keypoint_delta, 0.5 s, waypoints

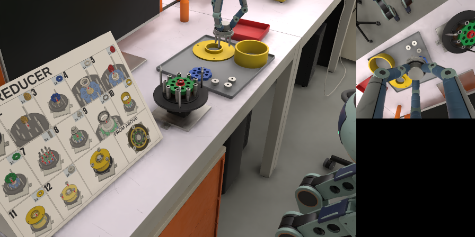R 131 451 1023, -1 100 -1, -100 -1 4, 29, tips 0 -22 147, 20 11 146, -20 12 146. Base. Camera 657, 0 61 79, 100 0 0

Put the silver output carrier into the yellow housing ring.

R585539604487500502516500501t500510496i487492493m513492493 B500500500
